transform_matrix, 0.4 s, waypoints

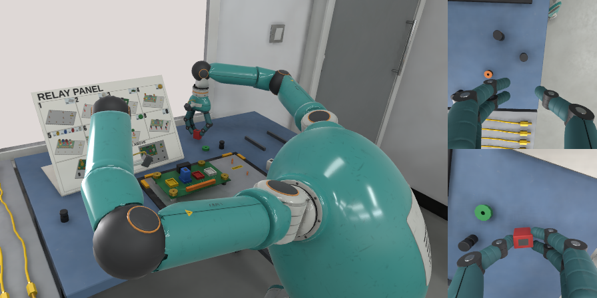R 548 -316 47, 1 1 -100, 99 -12 1, 22, tips 0 -19 144, 12 21 146, -12 20 146. L 420 308 120, 1 0 -100, -85 52 0, 37, tips 0 28 145, 12 -26 146, -12 -26 146. Base. Camera -17 804 623, 33 -82 -46, -91 -41 8
right matrix: 0.117 0.993 0.008 0.548 0.993 -0.117 0.008 -0.316 0.009 0.007 -1.000 0.047; gripper: 0.022; thumb: 0.000 -0.019 0.144; index: 0.012 0.021 0.146; middle: -0.012 0.020 0.146
left matrix: -0.523 -0.852 0.006 0.420 -0.852 0.523 0.001 0.308 -0.004 -0.004 -1.000 0.120; gripper: 0.037; thumb: 0.000 0.028 0.145; index: 0.012 -0.026 0.146; middle: -0.012 -0.026 0.146
base: 0.000 0.000 0.000

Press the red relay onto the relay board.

right matrix: 0.207 0.978 0.001 0.516 0.978 -0.207 0.010 -0.258 0.010 -0.001 -1.000 0.086; gripper: 0.007; thumb: 0.000 -0.004 0.139; index: 0.012 0.008 0.142; middle: -0.012 0.007 0.142
left matrix: -0.523 -0.852 0.006 0.420 -0.852 0.523 0.001 0.308 -0.004 -0.005 -1.000 0.120; thumb: 0.000 0.027 0.145
